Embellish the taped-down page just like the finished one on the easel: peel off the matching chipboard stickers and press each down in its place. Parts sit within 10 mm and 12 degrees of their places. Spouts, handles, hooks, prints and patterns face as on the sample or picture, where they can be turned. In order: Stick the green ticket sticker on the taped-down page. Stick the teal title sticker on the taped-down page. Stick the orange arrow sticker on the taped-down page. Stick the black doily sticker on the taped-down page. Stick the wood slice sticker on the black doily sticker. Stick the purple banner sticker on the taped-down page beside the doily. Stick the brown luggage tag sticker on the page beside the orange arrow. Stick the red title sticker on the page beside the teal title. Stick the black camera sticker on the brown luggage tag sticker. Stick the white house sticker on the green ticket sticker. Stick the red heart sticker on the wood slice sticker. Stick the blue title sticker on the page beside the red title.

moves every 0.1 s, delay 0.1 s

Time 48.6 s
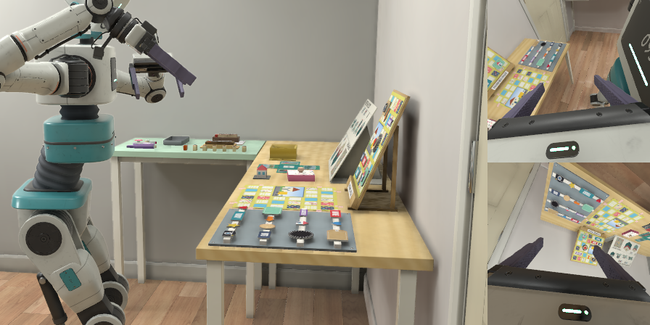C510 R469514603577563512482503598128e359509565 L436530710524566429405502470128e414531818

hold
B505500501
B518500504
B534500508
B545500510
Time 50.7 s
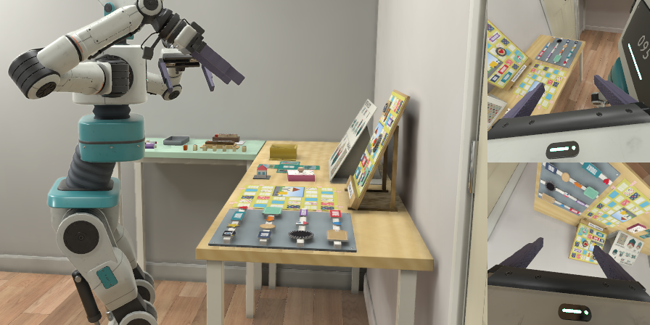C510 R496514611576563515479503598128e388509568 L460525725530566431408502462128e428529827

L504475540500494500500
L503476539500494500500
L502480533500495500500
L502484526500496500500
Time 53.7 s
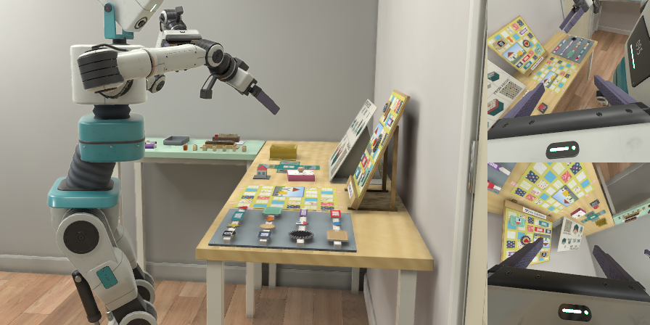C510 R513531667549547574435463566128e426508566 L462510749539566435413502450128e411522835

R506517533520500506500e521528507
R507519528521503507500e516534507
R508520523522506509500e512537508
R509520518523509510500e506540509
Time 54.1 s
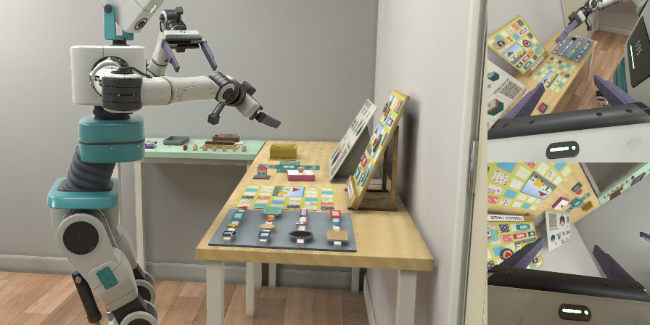C510 R515539682544526586439438550128e436521568 L462510749539566435413502450128e411523835

R508518514524511511500
R508515509527514514500
R508510502531518517500
R511503491536522521500
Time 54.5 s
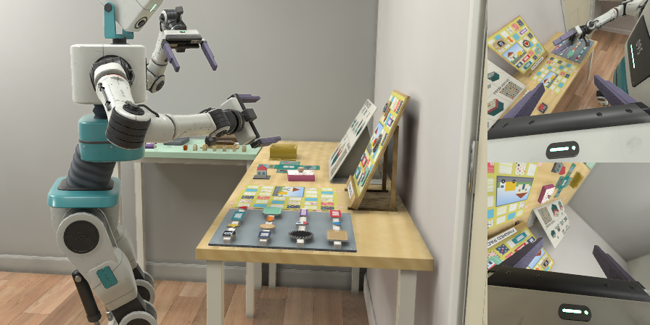C510 R519546689556502583460414530128e436541573 L462510749539565435413502450128e410522835

R516499476539525523500
R522499461539527525500e482535518
R526502451539527526500e490523515
R526509447538526527500e497517513
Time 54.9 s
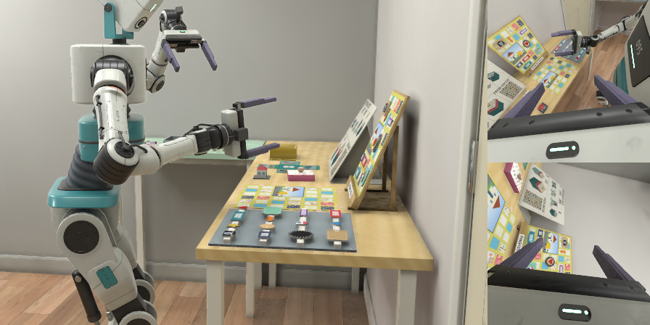C510 R526547679584487553495402483128e427560582 L462510749539565435413502450128e411522835

R524516447536524526500e503512511
R520520451534522525500e509506508
R515522458530520524500e514501506
R509522466526518522500e517498504
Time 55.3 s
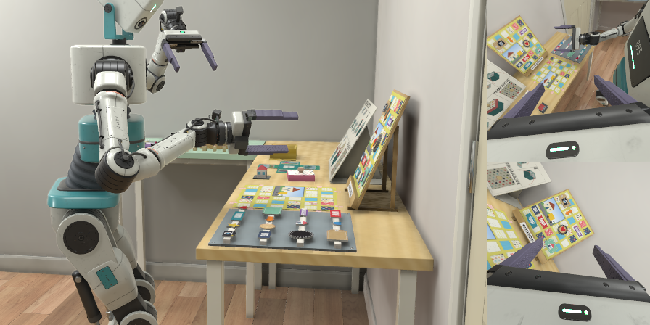C510 R536553657599505516515429431128e427565586 L462510749539565435413502450128e411523835

R503522473523517521500e517497503
R498520478521516519500e516496503
R494519483519514518500e515495502
R491517487516512517500e514494501
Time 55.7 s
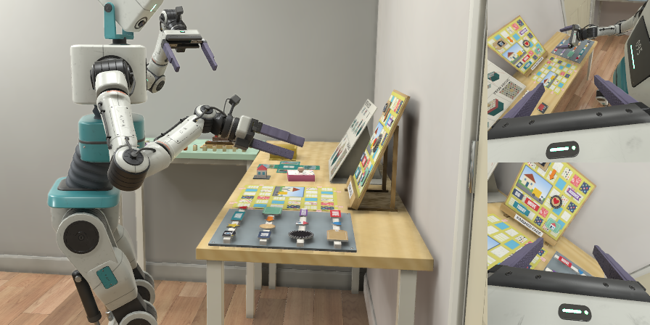C510 R538563644594534498511464407128e434564587 L462510749539565435413502450128e411522835

R488515490513511516500e514494501
R486513492511510515500e513495501
R485511494510509514500e511495501
R486509495509508512500e509495501
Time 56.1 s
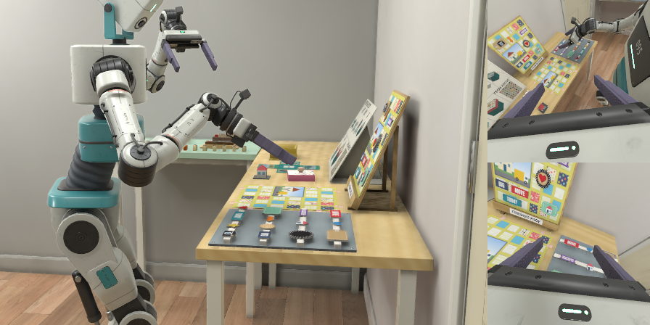C510 R533570639582556492500487401128e439561587 L462510749539565435413502450128e411523835

R486507496507507511500e508496501
R487506497505506510500e508496501
R489504498504504508500e506496500
R491503499503503506500e504497500
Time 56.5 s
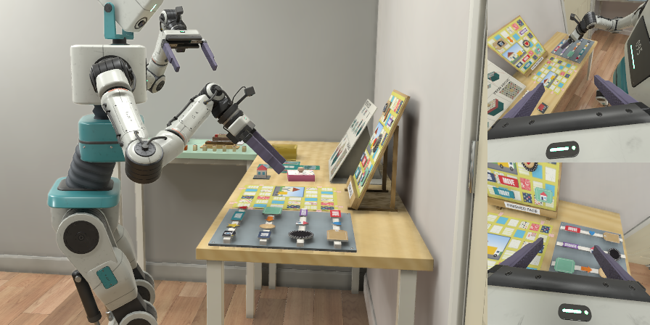C510 R527573638571570491490497401128e443559587 L462510749539565435413502450128e411522835

R493502499502503504500e503498500
R496501499501502503500
hold
R500500500
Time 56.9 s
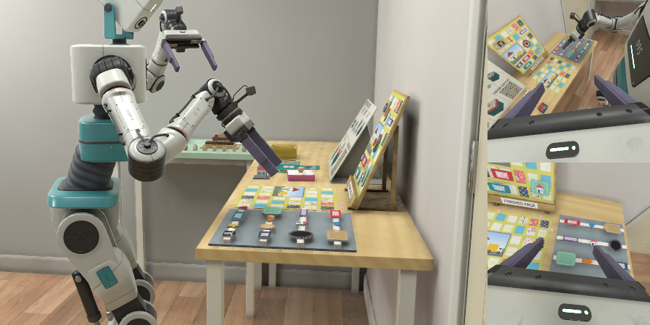C510 R523574637565575491486500401128e444558587 L462510749539565435413502450128e411522835

hold
hold
R500504500
R499509500500500500460
R499516499500500500460
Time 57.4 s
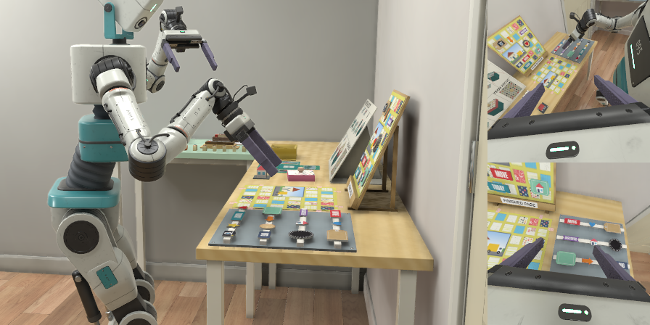C510 R523574637565576491486500401128e444559587 L462510749539565435413502450128e411522835

R499522499500500500460
R499530499
R499535499500500500468
R499532499
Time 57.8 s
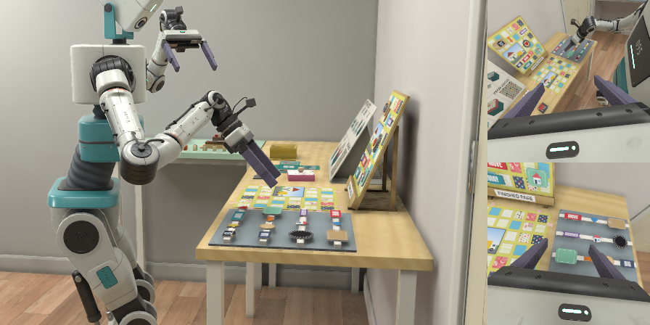C510 R523584637565576491486500401094e439561586 L462510749539565435413502450128e411522835

R499526499
R499518500
R500511500
R500505500
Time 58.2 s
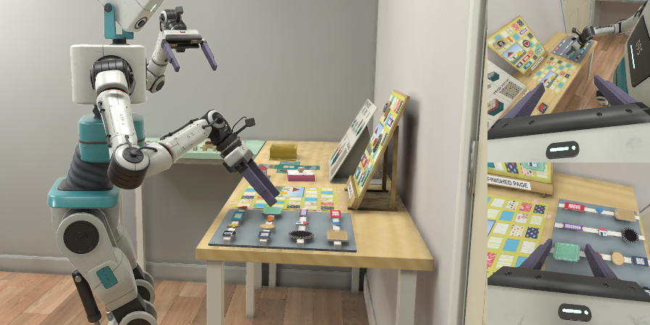C510 R523596637565576491486500401084e433563586 L462510749539565435413502450128e411522835

hold
hold
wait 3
R501504501
R502508501
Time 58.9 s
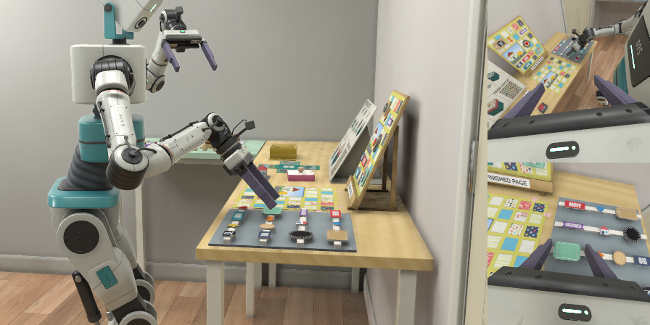C510 R523597637565576491486500401084e433563586 L462510749539565435413502450128e411522835

R502509500
R501508500
R500506500
R500504500
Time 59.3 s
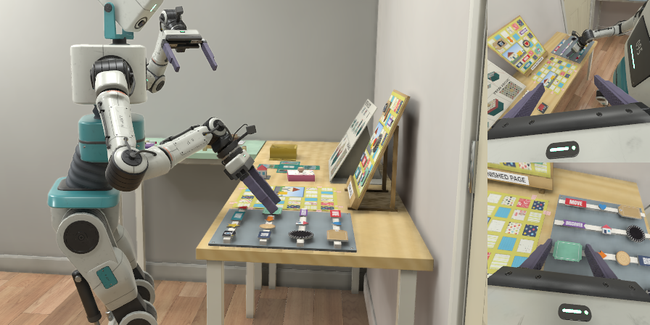C510 R523601637565576491486500401084e432564587 L462510749539565435413502450128e411522835

R500504500
R500504500
hold
hold
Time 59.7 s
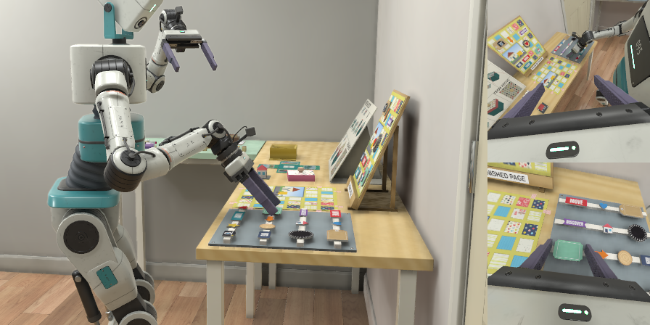C510 R523601637565575491486500401083e431565587 L462510749539565435413502450128e411522835

R500504500500500500474
hold
hold
hold
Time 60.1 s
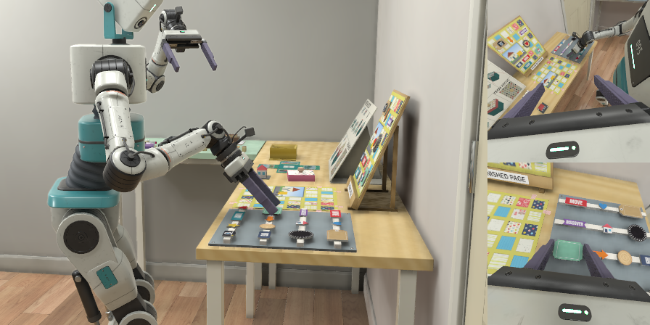C510 R523601637566575491486500401073e431565587 L462510749539565435413502450128e411522835

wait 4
R500501501
R499497503
R497490508500500501500
R495485515
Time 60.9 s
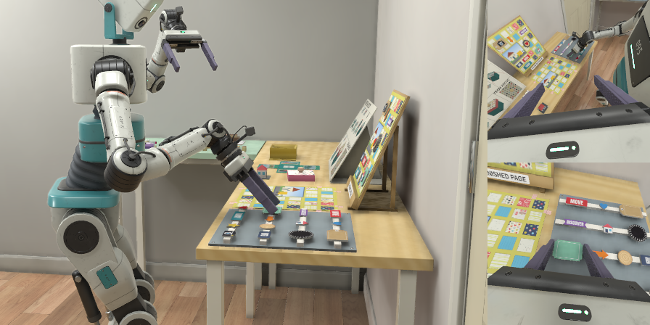C510 R523601638565575491486500401073e431565587 L462510749539566435413502450128e411522835

R491485526
R488487535
R485491543e520519533
R484497547e519519538
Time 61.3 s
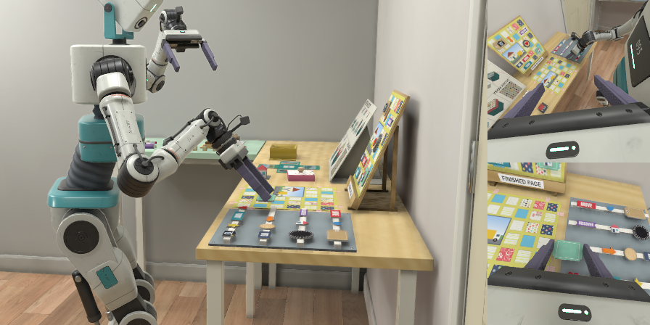C510 R519594650565575491486500401073e437570595 L462510749539566435413502450128e411522835

R484504546e513519539
R485509542e507516536
R488515533e500512526
R492517523e496508516
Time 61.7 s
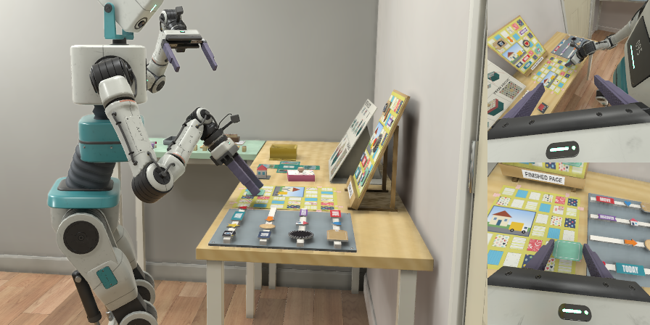C510 R512597670565575491486500401073e443578611 L462510749539566435413502450128e411522835

R496516512e495505506
R498511505
R499506501
hold
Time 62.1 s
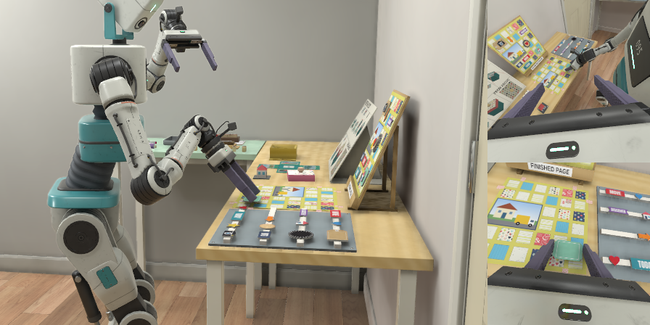C510 R510602674565575491486500401073e442580616 L462510749539566435413502450128e411522835

hold
hold
R501503499
R502506499
R502506499
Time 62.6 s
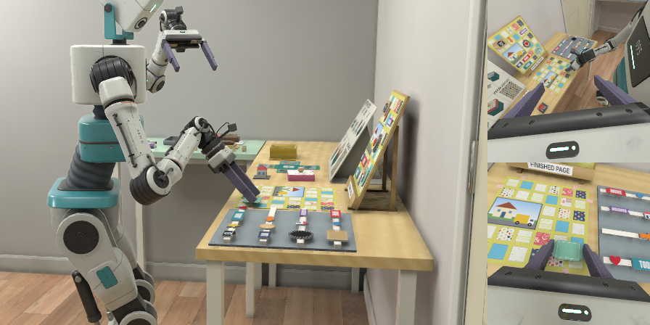C510 R510604674565575491486500401073e441580615 L462510749539565435413502450128e411522835

R501505500500500500510
R500503501500500500507
hold
hold
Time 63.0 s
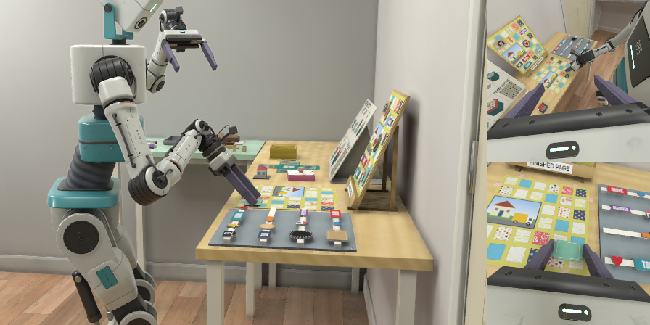C510 R511605674565575491486500401073e441581615 L462510749539565435413502450128e411522835

R500501500
hold
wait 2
R500491501
R500483501500500500460
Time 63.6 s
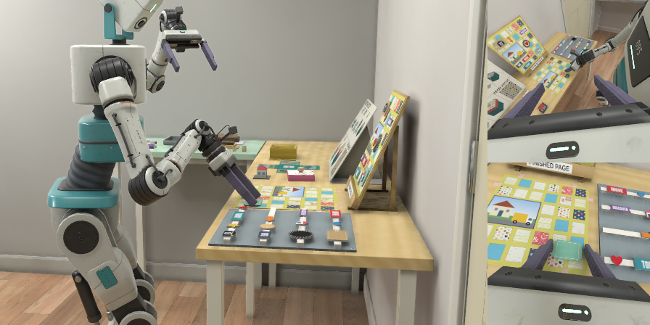C510 R511605674565575491486500401079e440581615 L462510749539565435413502450128e411523835

R501487500500500500460
R500496500500500500460
R500499500500500500460
R500500500500500500476
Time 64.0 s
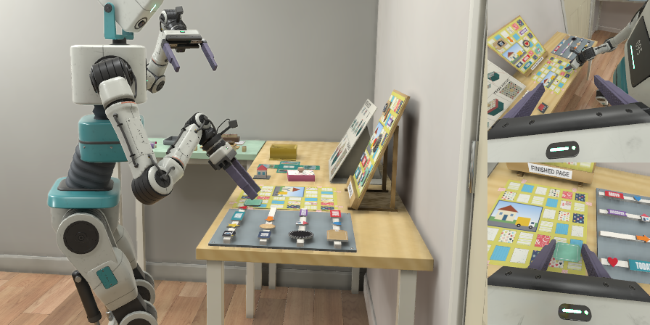C510 R511600674565575491486500401055e442580616 L462510749539565435413502450128e411522835

hold
R500501500
R499507500
R498513500
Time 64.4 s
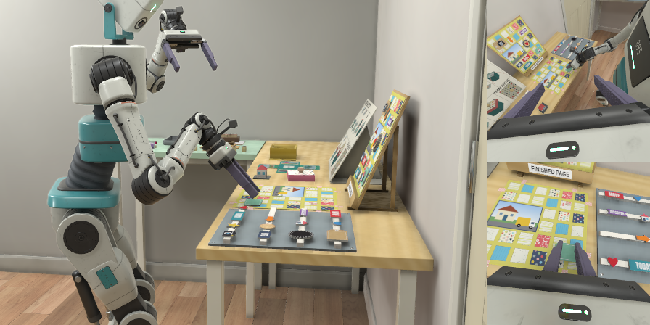C510 R511600674565575491486500401031e442580616 L462510749539565435413502450128e411522835

R496514500
R495512500
R495510501
hold
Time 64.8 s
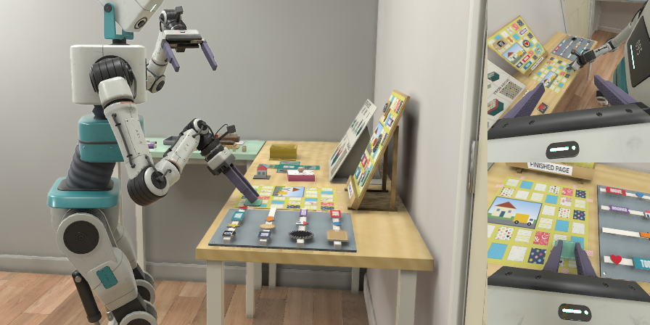C510 R510604674566574491486500401031e440581615 L462510749539565435413502450128e411522835

hold
R499504500
R502497499
R501490495e508496498
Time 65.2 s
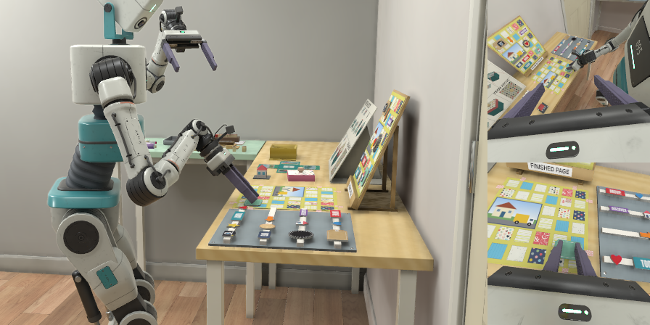C510 R510604674567574491486500401031e440581615 L462510749539565435413502450128e411523835

R500483489501500501540e507493493
R500482477501500502540e502491483
R502484465500500502540e497487473
R504488455500500503540e491482462
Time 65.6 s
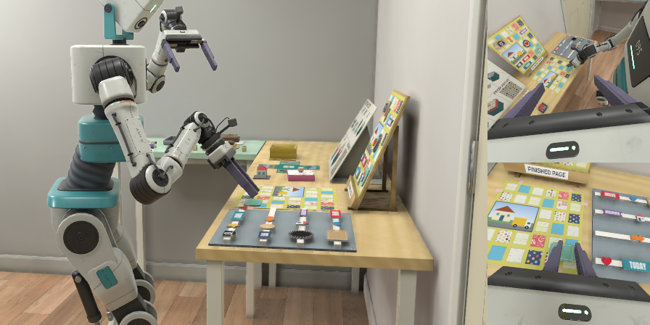C510 R510598669564576491486501401031e442579611 L462510749539565435413502450128e411523835

R503492449500500503540e485477456
R496495447500501503538e476473451
R487498448500501503500
R480501452500500503500
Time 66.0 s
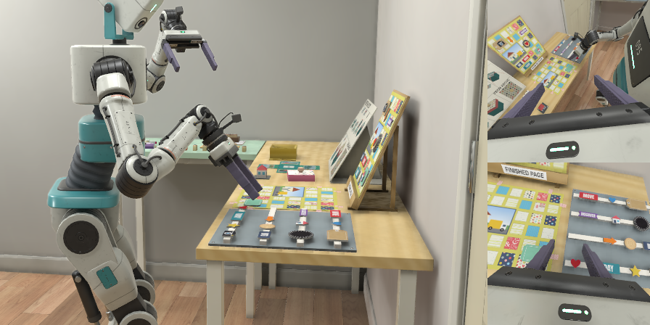C510 R510594647561579492486500401071e435569592 L462510749539565435413502450128e411523835

R477503456500500503500e463448453
R481506464e469449463
R487508472500500502500e474463478
R493509482e482483491
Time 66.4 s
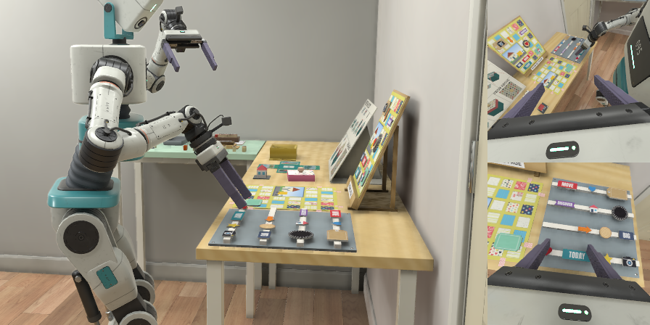C510 R502595629558581492486500401094e419548573 L462510749539565435413502450128e411523835

R497509489e490495498
hold
hold
hold
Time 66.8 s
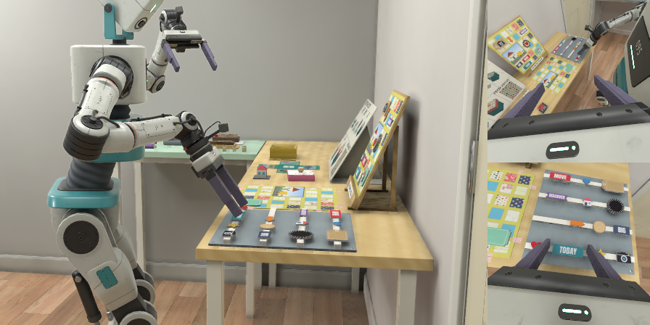C510 R500599623557582493486500401094e414543570 L462510749539565435413502450128e411523835

hold
R499504500
R499508500
R499508499
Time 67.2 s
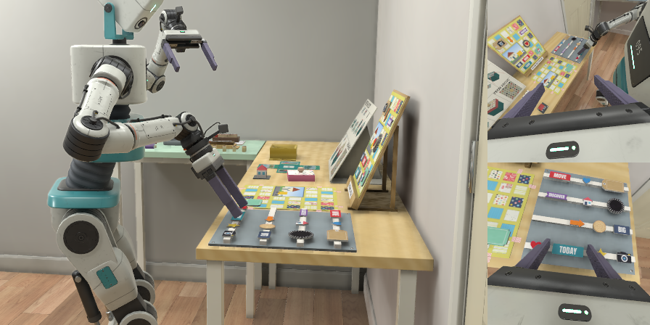C510 R500600623557582492486500401094e414544570 L462510749539565435413502450128e411522835

R500506499
R500504500
hold
R500501500500500500474
hold
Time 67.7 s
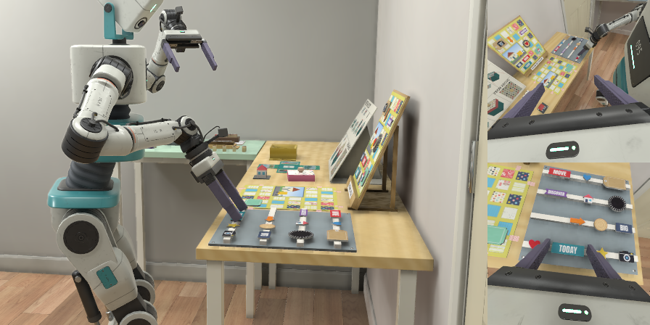C510 R500602623557582492486500401094e413545571 L462510749539565435413502450128e411522835

hold
hold
hold
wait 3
R500498501
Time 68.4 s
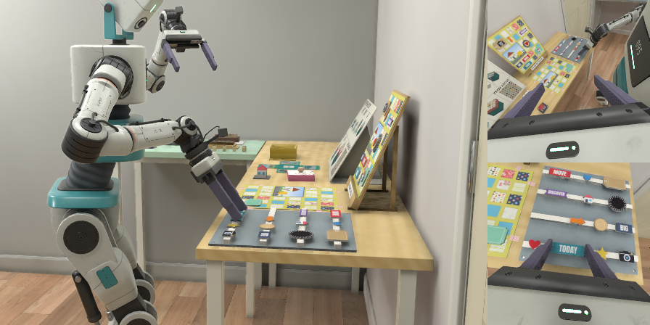C510 R499602623557582492486500401083e413545571 L462510749539565435413502450128e411522835

R501495503
R502491510
R503489517
R505489527e524529518
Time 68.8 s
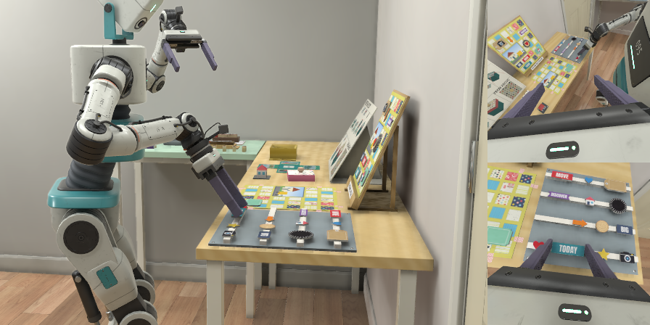C510 R500599626557582492486500401083e415546571 L462510749539566435413502450128e411522835

R508491536
R512492543
R515493547
R515494549
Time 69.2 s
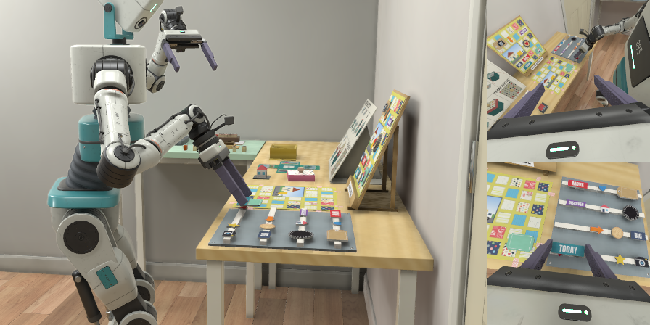C510 R504595642557582492486500401083e428561583 L462510749539566435413502450128e411522835

R515496550
R513497550
R510498550
R506500550
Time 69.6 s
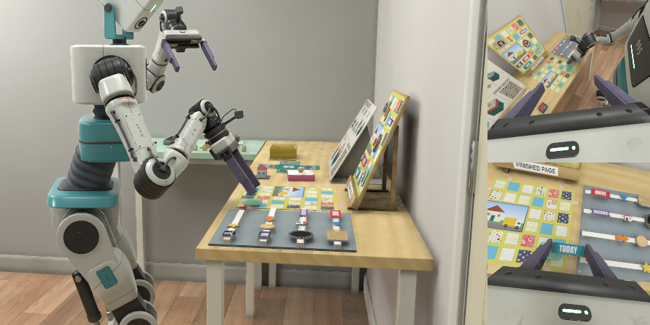C510 R510594664557582492486500401083e445574606 L462510749539566435413502450128e411522835

R503501551
R500502551
R498503551
R496505551
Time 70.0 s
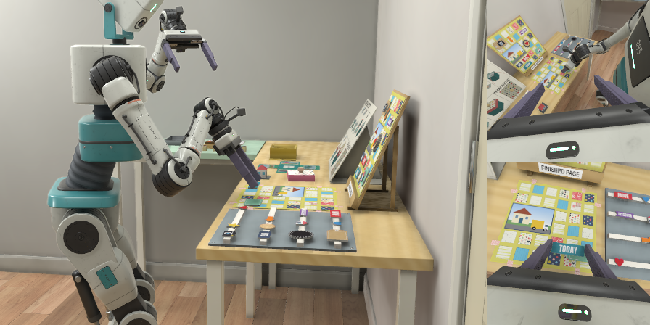C510 R511594687557582491486499401083e454578628 L462510749539566435413502450128e411522835

R495506550
R497508547
R499510543
R500511534
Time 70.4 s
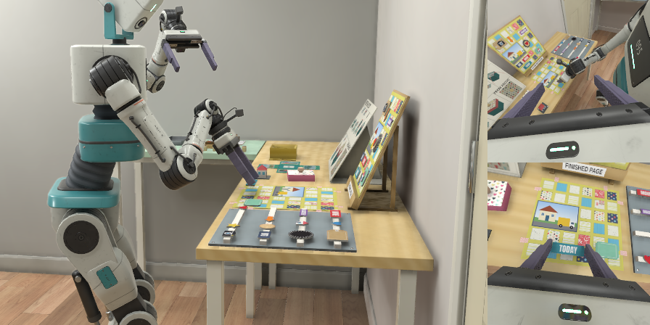C510 R510597708557582491486499401083e456578647 L462510749539566435413502450128e411522835

R501512525
R500512515
R500509506
R500505502
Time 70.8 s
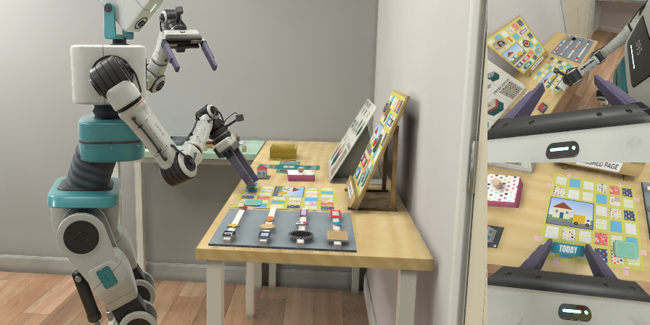C510 R510602717557582492486500401083e455577656 L462510749539566435413502450128e411522835

hold
hold
hold
R500502499
R500505500
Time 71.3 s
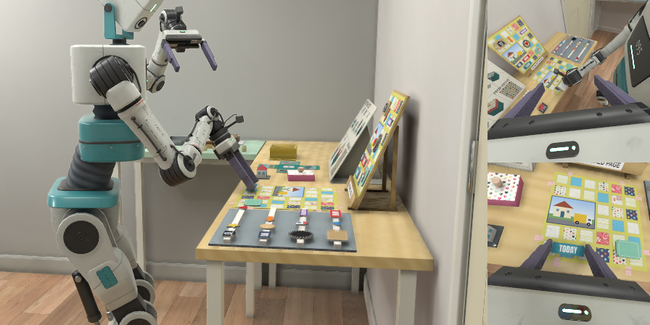C510 R510603718557582492486500401083e454577656 L462510749539565435413502450128e411522835

R500506500
R500504500500500500510
R500502500500500500507
R500501500
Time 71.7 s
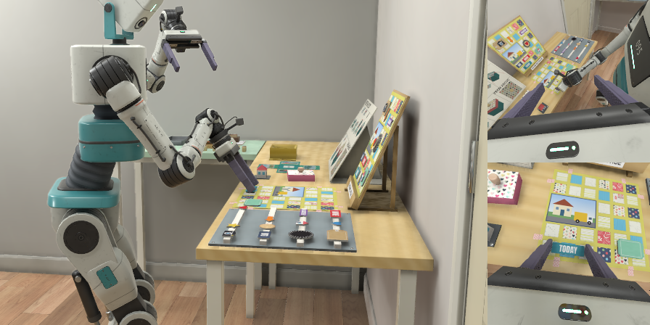C510 R510605717557582492486500401083e454578655 L462510749539565435413502450128e411522835

hold
hold
hold
hold
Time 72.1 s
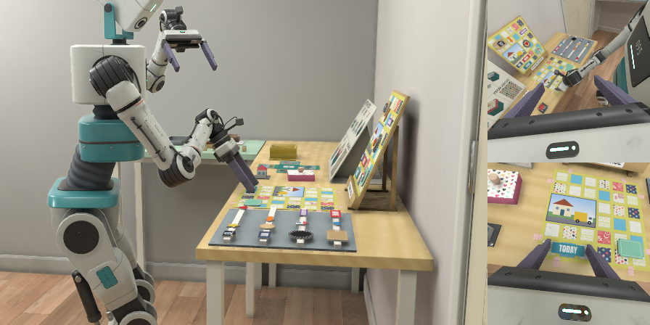C510 R510605718557582492486500401090e453578655 L462510749539565435413502450128e411522835

hold
R500491500
R500483500500500500460
R500486500500500500460
R500495500500501500466
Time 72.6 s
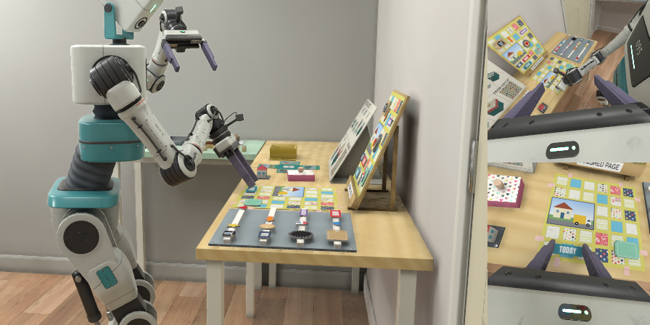C510 R510601717557582492486500401058e454577656 L462510749539565435413502450128e411522835

hold
R500502500500500500500
R501507500
R500513500e500501495
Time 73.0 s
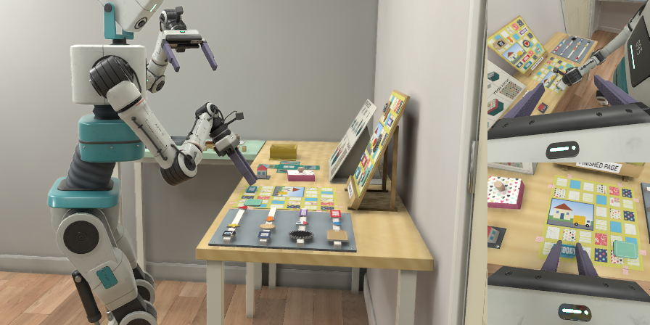C510 R510601718557582492486500401035e455577657 L462510749539565435413502450128e411522835

R498515500
R496512500
R496509500
R496510500
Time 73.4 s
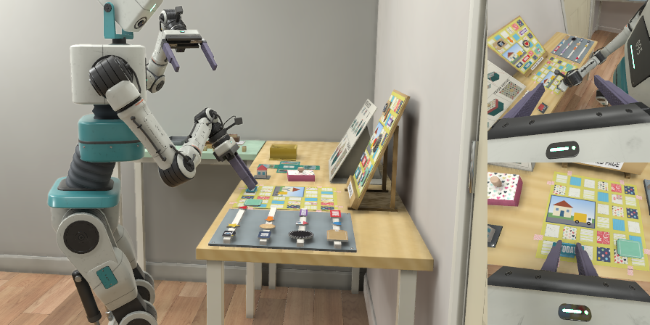C510 R510604718559581492486501401035e454578655 L462510749539565435413502450128e411522835

hold
hold
R499503500
R501497499
R502491494500498503500
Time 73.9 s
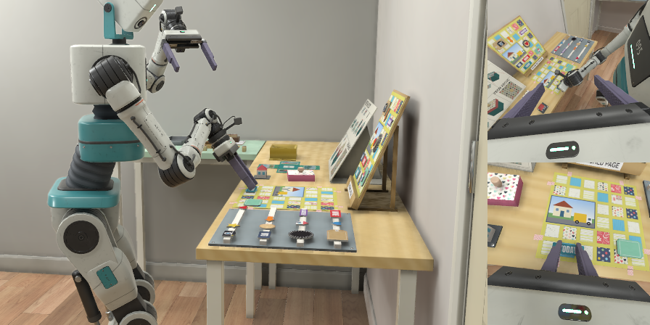C510 R510604718558581492486500401035e454578655 L462510749539565435413502450128e411522835

R503486489500495502500
R502487481499491502500
R503489473498488502500
R504492467498485502500
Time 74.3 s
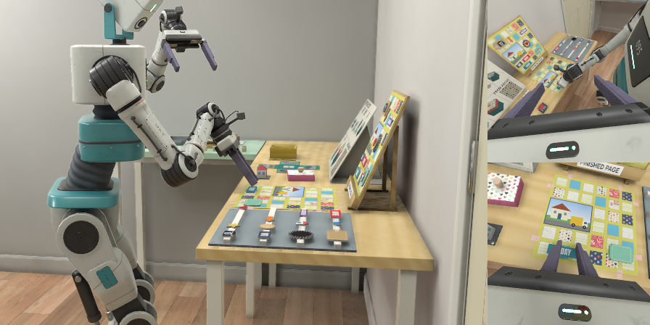C510 R511600713556583496494499400035e456577650 L462510749539565435413502450128e411522835

R504494463498484503500
R504494461498483503500
R504495461497483503500e500490448
R503497461497483503500
